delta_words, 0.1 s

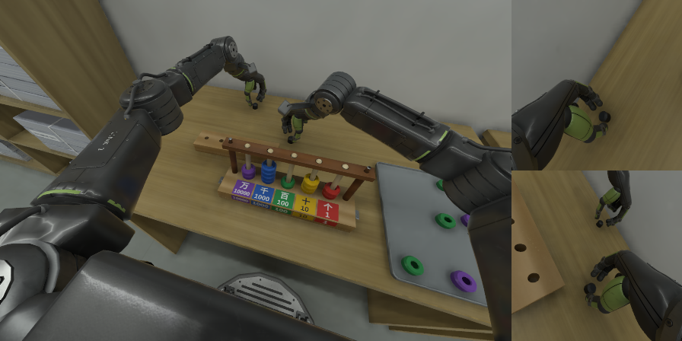R 115 390 460, -1 100 2, -32 -2 95, 32, tips 15 24 124, 24 70 125, 6 70 125, -10 40 66, -22 39 59. L -3 389 660, 1 100 2, -72 3 -69, 32, tips 15 -24 124, 24 -71 125, 6 -71 125, -10 -40 66, -21 -40 59. Base. Camera 1223, 0 78 62, 100 0 0

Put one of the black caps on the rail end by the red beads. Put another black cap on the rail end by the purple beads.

R right 1 down 14 near 1 tipaway 0 close 1t500501500i500500500m500499500r500500500l500500499 L down 15 tipaway 0 close 1t500500500i500501500m500500500r500500500l500500500
